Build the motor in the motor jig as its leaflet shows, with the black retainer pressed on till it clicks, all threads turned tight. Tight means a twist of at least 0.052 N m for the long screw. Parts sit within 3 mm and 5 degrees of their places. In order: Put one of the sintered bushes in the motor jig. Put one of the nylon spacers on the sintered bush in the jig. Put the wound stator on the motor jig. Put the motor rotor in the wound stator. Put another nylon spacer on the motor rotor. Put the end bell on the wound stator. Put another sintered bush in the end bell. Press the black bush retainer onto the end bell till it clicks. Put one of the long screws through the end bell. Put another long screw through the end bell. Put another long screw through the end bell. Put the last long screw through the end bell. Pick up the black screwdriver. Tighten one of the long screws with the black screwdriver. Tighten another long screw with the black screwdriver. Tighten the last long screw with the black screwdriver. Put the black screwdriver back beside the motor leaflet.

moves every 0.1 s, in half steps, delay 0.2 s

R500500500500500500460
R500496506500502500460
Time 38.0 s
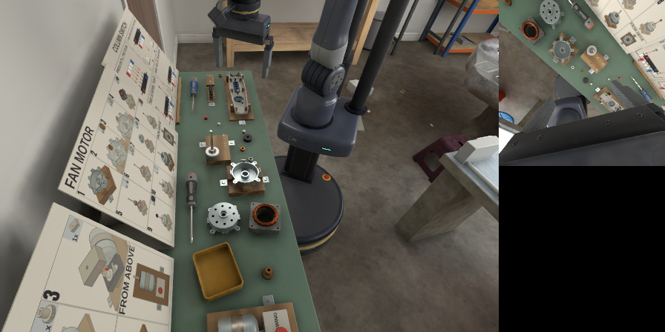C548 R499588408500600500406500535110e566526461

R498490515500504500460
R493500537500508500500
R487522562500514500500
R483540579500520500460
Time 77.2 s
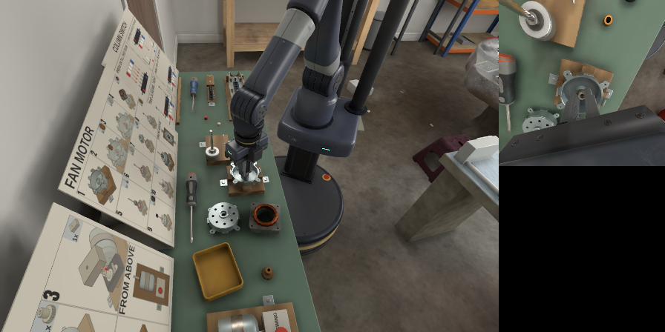C548 R505652380500600500576500565014e543536429

hold
hold
R501498501
R503498503
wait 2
R501500501
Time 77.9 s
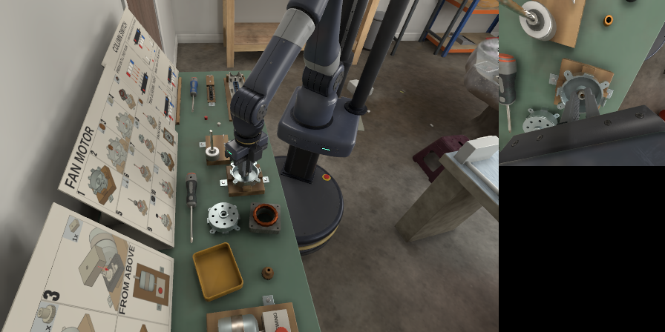C548 R505652380500600500576500565014e543536430

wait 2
R500496500
hold
R499496501
hold
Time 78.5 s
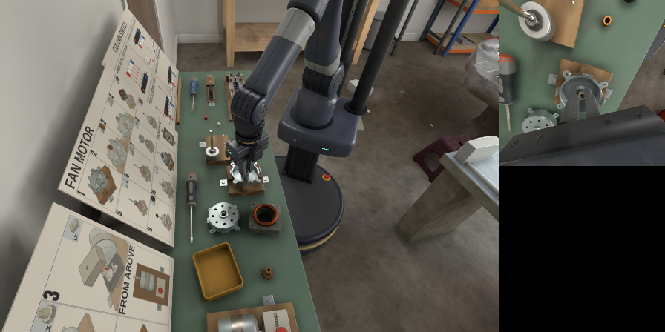C548 R505652380500600500576500565014e543536430

R500504503
R500508503
R500506503
hold
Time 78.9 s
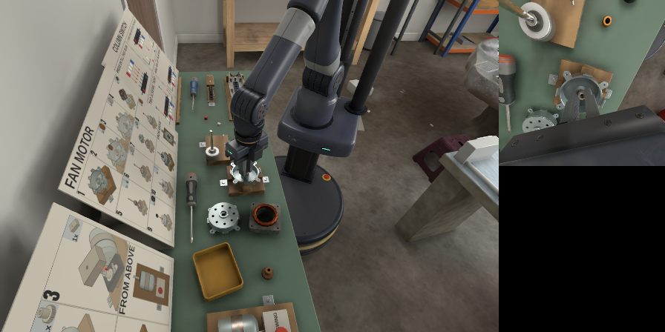C548 R505652380500600500576501565014e543536430

R500500500
hold
hold
R500500503
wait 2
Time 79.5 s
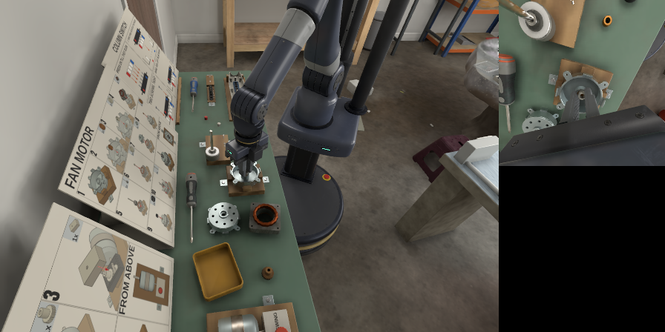C548 R505652380500600500576500565014e543536430

R497500500
R496500498
hold
hold
hold
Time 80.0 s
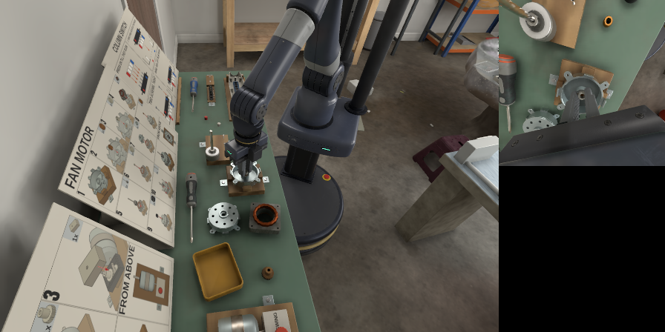C548 R504652380500600500576500565014e543536429

hold
hold
R501500501
R503500503
hold
R503500503
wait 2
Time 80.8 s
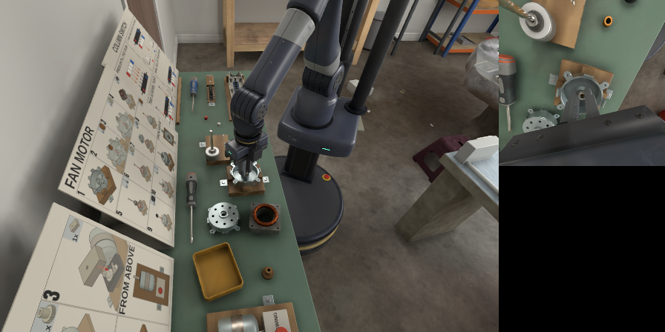C548 R505652380500600500576501565014e543536430

hold
R500498500
R500496500
R500496500
R501498499
R501502499
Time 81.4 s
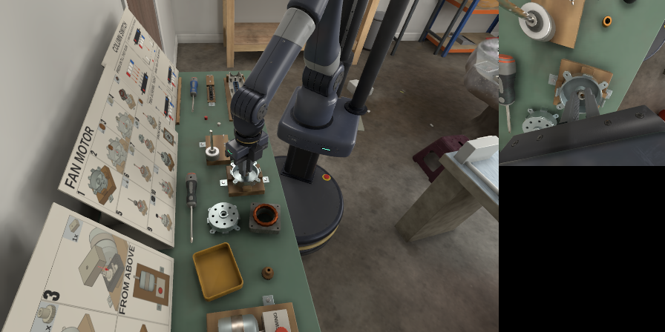C548 R505652380500600500576500565014e543536430

R500508500
R500508500
R500500500
hold
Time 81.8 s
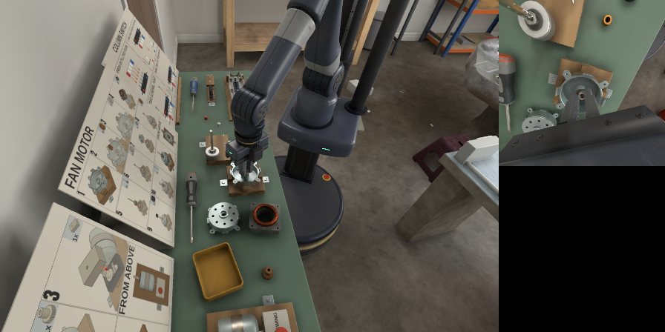C548 R505652380500600500576500565014e543536429

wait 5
R499500501
R497500500
hold
hold
R500500500
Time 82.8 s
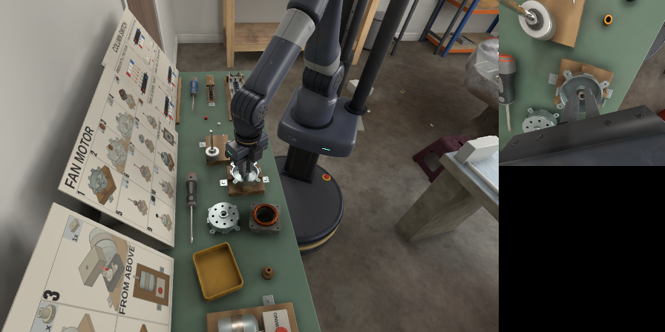C548 R505652379500600500576500565014e543536429

hold
hold
R501500501
R503500503
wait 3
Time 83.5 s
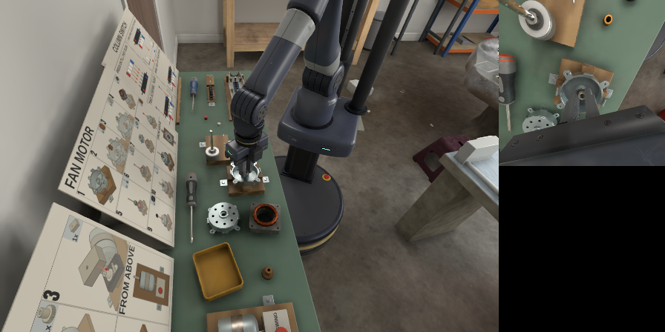C548 R505652379500600500576500565014e543536429

R501498501
R501496501
R500496503
hold
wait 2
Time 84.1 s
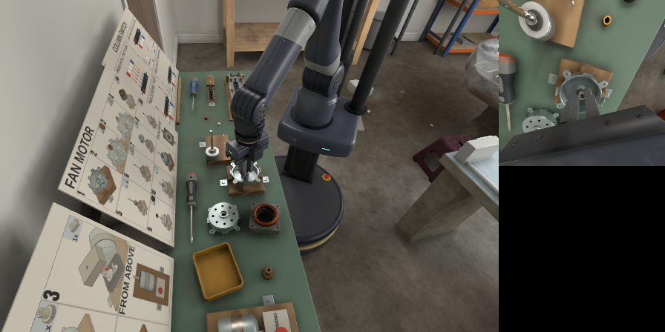C548 R505652380500600500576500565014e543536430

R499500501
R499502501
R500504500
R501506501
R501506501
hold
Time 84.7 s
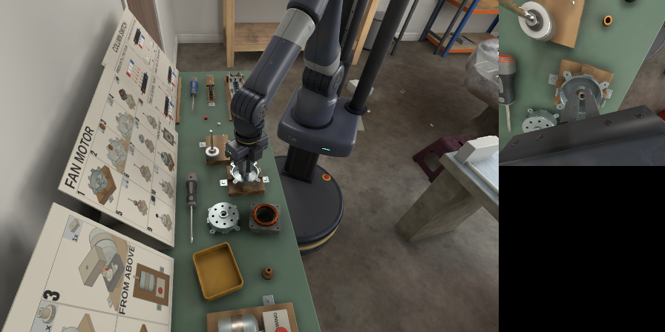C548 R505652380500600500576501565014e543536430

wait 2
R500504503
R503504503
R503504500
hold
R500506500
hold
R497504500
R496504501
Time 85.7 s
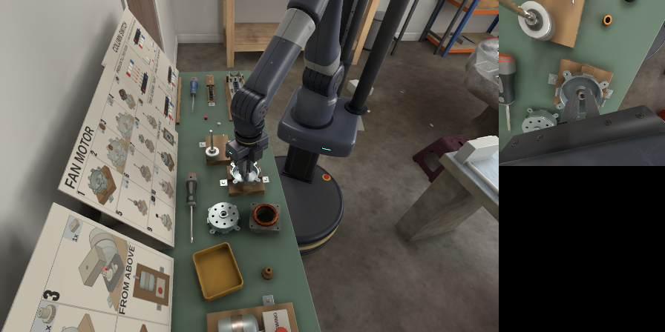C548 R505652380500600500576500565014e543536429

R497504503
R500506506
hold
R501504507501500499500
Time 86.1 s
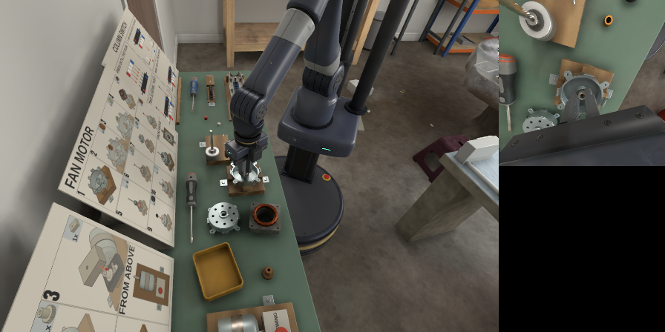C548 R505652380500600499576501565014e543536430

R504504507
R505506506
R506506503
R506504500
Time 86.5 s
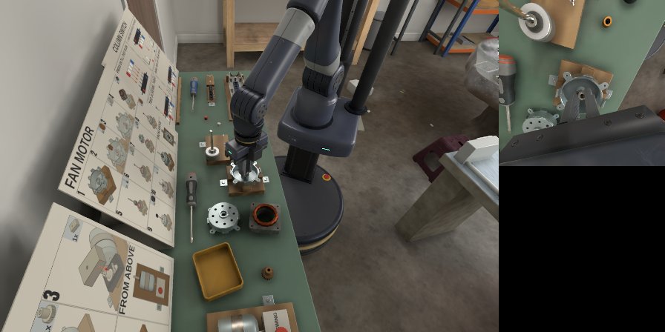C548 R505652380500600500576500565014e543536430

R507504499
R506506497
R502506496
R499504496
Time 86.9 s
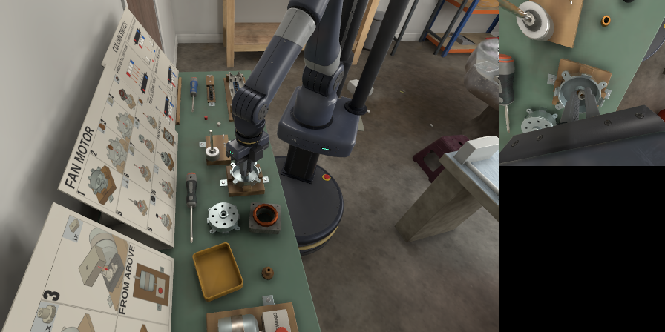C548 R506652380500600500576500565014e543536430

R497504497
R496504496
R494506497
R493506498
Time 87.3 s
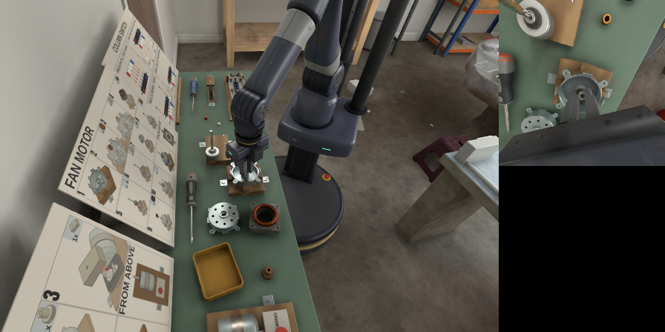C548 R505652379500600500576500565014e543536429

R496504501
hold
R494504503
R494506505
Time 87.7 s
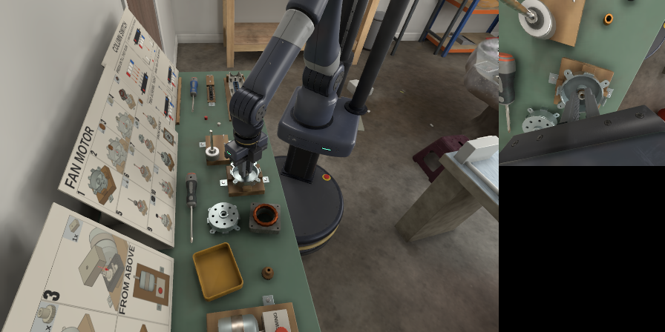C548 R505652379501600500576500565014e542536429

R496504507
R500502503
R500502500
R500504500
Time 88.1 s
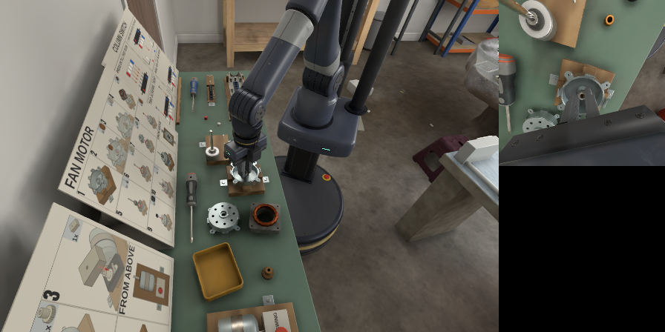C548 R504653379501600500576500565014e542536429

R500506500
hold
hold
R501506501
hold
hold
R501504501
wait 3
R500506503
R503506503
R503504500
hold
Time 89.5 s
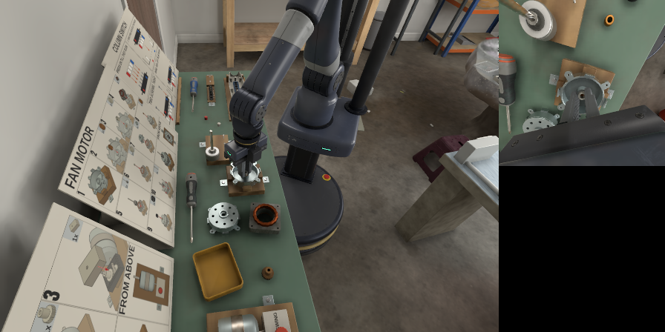C548 R504653379500600500576500565014e542536429

R500506500
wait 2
R497504503
hold
R498504504
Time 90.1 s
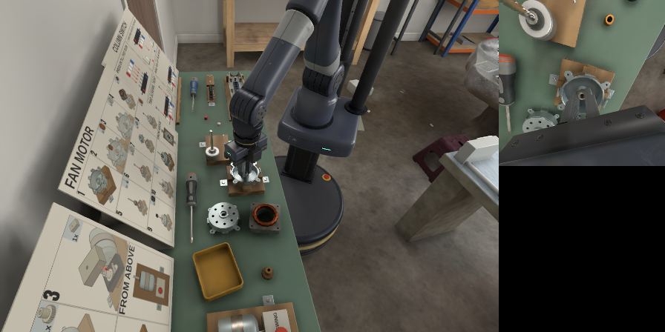C548 R504653379500600500576500565014e542536429

R497504506
R498504507
R501504507
hold
R503506506
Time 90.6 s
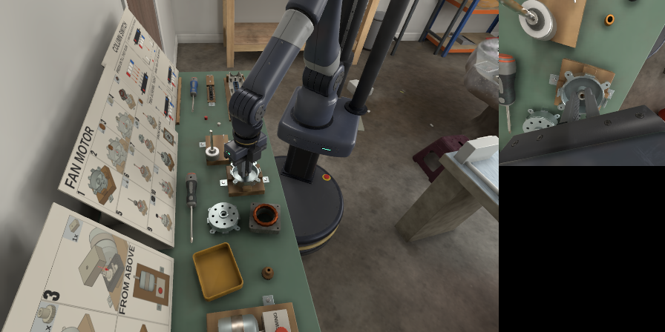C548 R504653380500600499576500565014e542536429

hold
R504504504
R506504503
hold
R503506500
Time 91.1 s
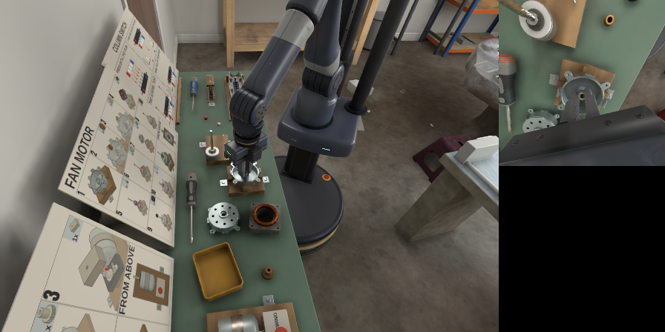C548 R505653380500600500576500565014e543536429

R503506497
hold
R500504497
R497504497
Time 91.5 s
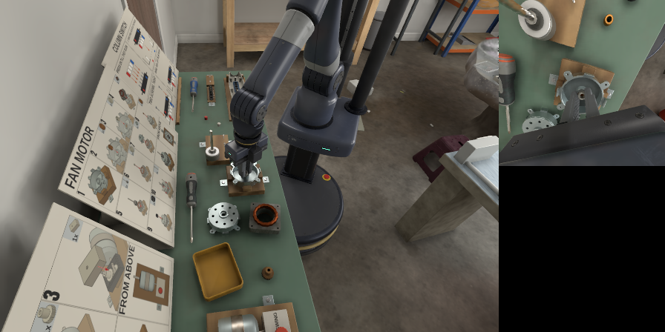C548 R505653379500600500576500565014e543536429

R494504497
R493504496
R492504497
R492504500
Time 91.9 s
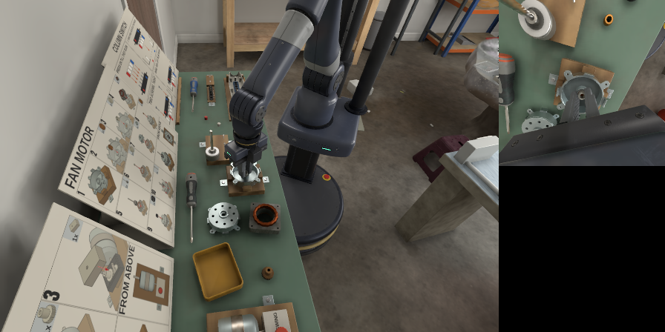C548 R504653379501600500576499565014e542536428

R490504501
hold
hold
R496502501500498503500
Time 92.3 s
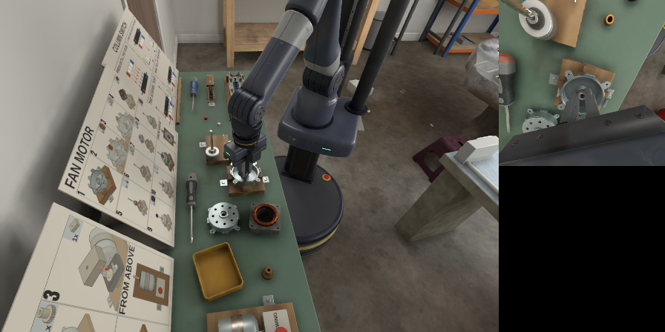C548 R504653379501600500576499565014e542536429

R499502501
R501504501
R503504503
R504504502500498500500
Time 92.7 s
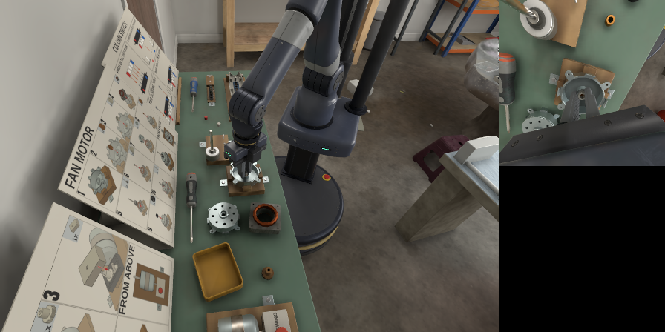C548 R504653379500600500575500566014e542536429

hold
hold
hold
R503504503
R503504506
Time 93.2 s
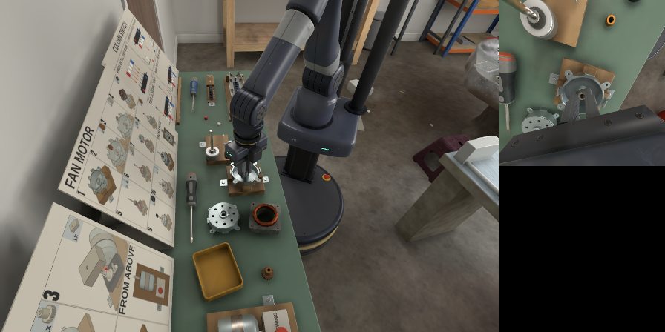C548 R504653379500600500575500566014e542536429

hold
R505504506
R505504506
R507506507
hold
